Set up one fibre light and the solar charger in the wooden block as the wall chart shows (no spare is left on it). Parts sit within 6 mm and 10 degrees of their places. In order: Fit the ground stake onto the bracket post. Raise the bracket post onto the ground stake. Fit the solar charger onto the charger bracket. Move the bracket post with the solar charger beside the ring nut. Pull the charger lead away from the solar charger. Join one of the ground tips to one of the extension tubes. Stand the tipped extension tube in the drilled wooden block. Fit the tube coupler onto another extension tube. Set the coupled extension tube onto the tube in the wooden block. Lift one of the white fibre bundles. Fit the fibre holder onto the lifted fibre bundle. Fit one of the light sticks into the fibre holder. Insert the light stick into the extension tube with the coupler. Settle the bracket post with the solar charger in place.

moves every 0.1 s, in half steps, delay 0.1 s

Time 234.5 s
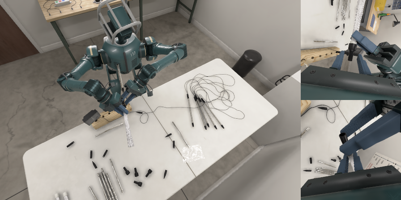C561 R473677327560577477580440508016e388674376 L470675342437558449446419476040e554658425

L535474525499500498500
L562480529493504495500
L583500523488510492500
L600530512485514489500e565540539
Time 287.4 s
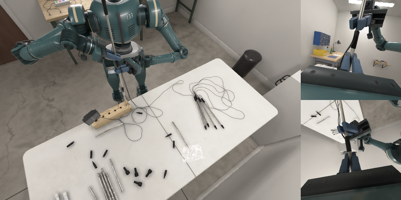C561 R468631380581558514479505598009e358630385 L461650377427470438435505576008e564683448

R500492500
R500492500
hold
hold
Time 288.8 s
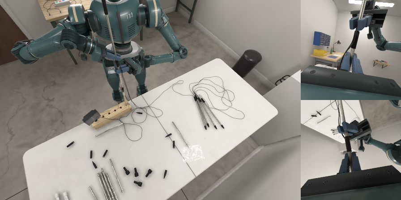C561 R468631381581557514479506598009e357631386 L461651377427470438434505575008e564683448

R499552493
hold
hold
R502548493
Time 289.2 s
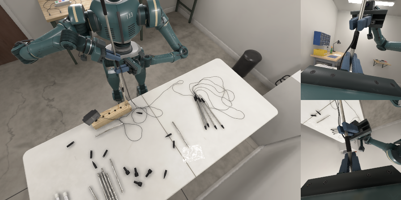C561 R468631381581557514479506598009e357631386 L461651377427471438435505575008e564683448

R502536496
R502520496501498507500
R502510496501498504500 L502498496
R502502499
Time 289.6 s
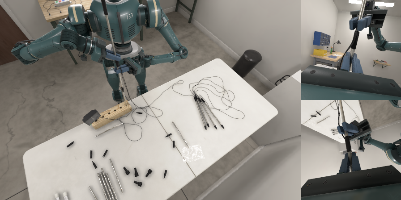C561 R468631380581557514479505598009e357631385 L461650377427471438434505575008e564683448

R500500500
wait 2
R500498500501500502500
R500496500
R500492500
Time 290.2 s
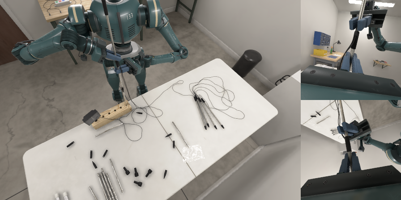C561 R468631380580558515479505598009e358630385 L461650376427470438434504575008e564683448

R498492501
hold
hold
hold
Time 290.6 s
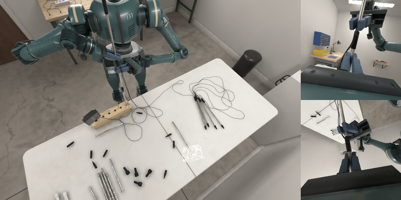C561 R468630380580558515479505598009e358630385 L461650377427470438435504575008e564683447

R500496500
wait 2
R498496501500500500500
hold
R500498500
R500502500
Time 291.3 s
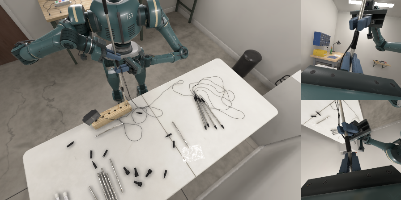C561 R468630381580558515479505598009e358630385 L461650377427470439435505575008e564683448

R500506500500500500540 L499506498500500500538
R500504500500500500540
R497504500500500500540
R499504498500500500540
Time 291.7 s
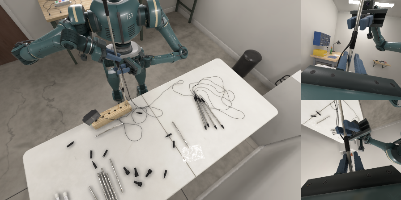C561 R468631380581558514479505598027e358630385 L461650376427470439435505576030e564683448

R500502500500500500539
hold
hold
hold
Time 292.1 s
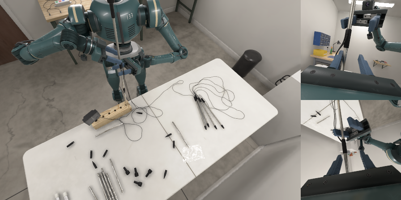C561 R468631380581558514479505598066e358630385 L461650376427470439435505575046e564683448

hold
hold
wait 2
R472496495 L520508517
R440492488 L544518536
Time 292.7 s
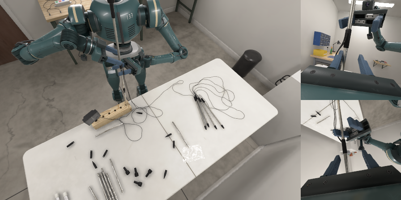C561 R466631380580558514479505598066e356631386 L462651378427470438435504576046e564684451

R413486485 L566522549
R398482482 L578520551e498534639
R381478478500496500500 L594508535e500518626
R378474478495492497500 L600488515e506498590
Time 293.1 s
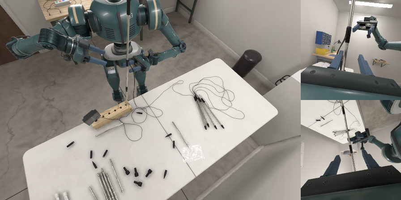C561 R445627376581557515478505597066e343632399 L479655387427471439435504576046e566689477

R399464484484478487500 L591482498
R435454495473462475497 L569480491
R474452504466456466500 L542486490
R507456508463458463500 L515494495
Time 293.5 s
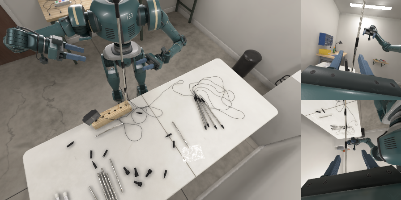C561 R430618375585548524460527588063e338632406 L494651387427471439435504576046e568687485

R523458509460462460500e511508482
R531462508461468457500
R530464504461474455500
R528468499461478452500
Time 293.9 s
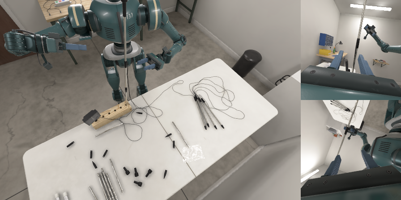C561 R435610377589529534455564563063e341635401 L494651387427470439435504576046e567687485

R523472496461484452500
R520476493458490451500
R515482490458496451500
R511490485458502451497
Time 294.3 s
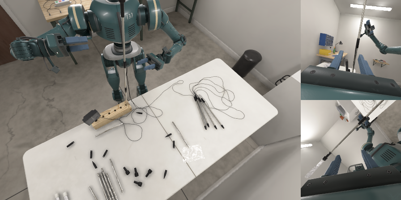C561 R440604375593508535479591536063e343640399 L494651387427470439435504576046e567687485

R506498479460508453500
R502504477459514456500
R499514474458520457500e490534525
R495522473458524460500
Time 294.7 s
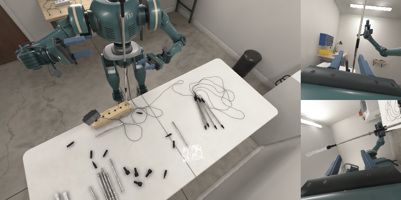C561 R440605370595487527512599506060e342648403 L494651387427470439435504576046e567687485

R488532471457530466500
R482542470459536467500
R478554471458540473500
R474564472459542477497
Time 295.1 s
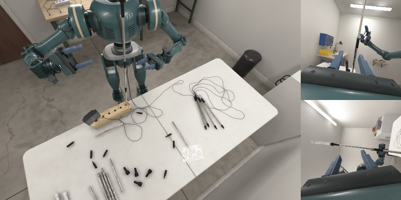C561 R437614364595470510531590470060e340658412 L494651387427470439435504576046e568687485

R469576474459548483500
R462586474458552488500
R457594481459552496500
R453602485462554501500
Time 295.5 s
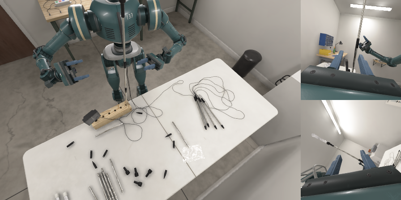C561 R429632359591462487521573434057e342674428 L494651387427470439435504576046e568687485

R450612491464556507500
R445618497465556514500
R440620504467554520500
R437624509468554525500
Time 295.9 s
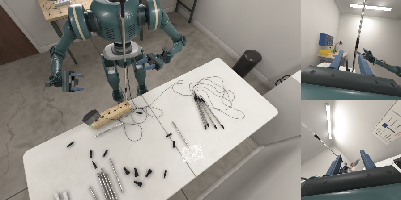C561 R417657358584463460484552416057e351689452 L494651387427470439435504576046e568687485

R435624519471552530500
R434624525473550536497
R431630530474550543500
R430640532476550549500
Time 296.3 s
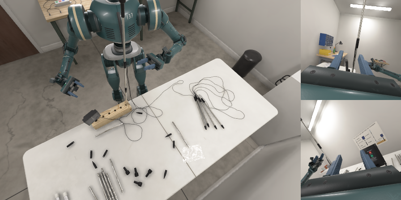C561 R400688364571475434437520425054e366695473 L494651387427470439435504576046e568687485

R450622519483538544500
R479596500489524530500
R506562476493512516500 L502500499
R521540466
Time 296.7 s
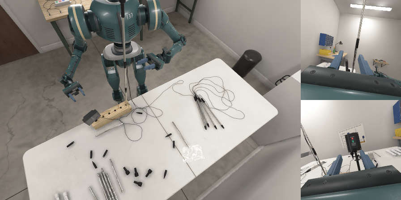C561 R396705364564482425424502435054e377698477 L494651387427470439435504576046e568687485

R519518476
R508506491
hold
hold
hold
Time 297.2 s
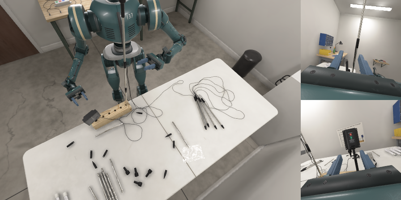C561 R398708361564482425424501435054e378700474 L494651387427470439435504576046e568687485

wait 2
R508504491502500499483
R516510478
R522514468501498502500
R527516464501498502500
